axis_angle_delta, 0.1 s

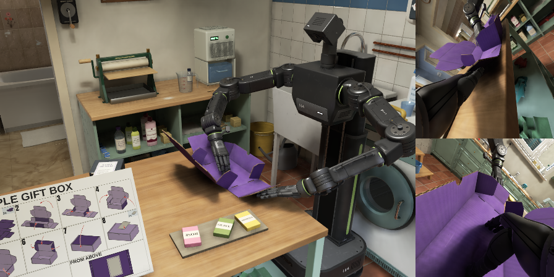R 566 -43 13, 1 2 -100, 13 99 2, 81, tips 14 -6 103, 18 89 104, 4 90 105, -10 90 103, -24 88 86. L 533 293 -10, 24 -13 -96, -49 84 -24, 25, tips 47 -87 63, 23 -120 82, 4 -129 86, -15 -122 82, -34 -104 70. Base. Camera 1286 1137 765, -44 -80 -41, -87 49 -3

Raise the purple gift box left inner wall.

right position: -0.1 0.0 -1.0; rotation: -0.87 0.49 -0.06 1.4; thumb: 0.3 -0.1 0.0; index: 0.0 0.0 0.0; middle: -0.1 0.5 0.0; ring: 0.0 0.0 0.0; little: 0.0 0.0 0.0
left position: 0.1 -1.7 0.7; rotation: -1.00 0.08 -0.01 3.9; gripper: 2.5; thumb: 0.1 0.0 0.0; index: 0.0 0.0 0.0; middle: 0.0 0.0 0.0; ring: 0.0 0.0 0.0; little: 0.0 0.0 0.1
base: 0.0 0.0 0.0
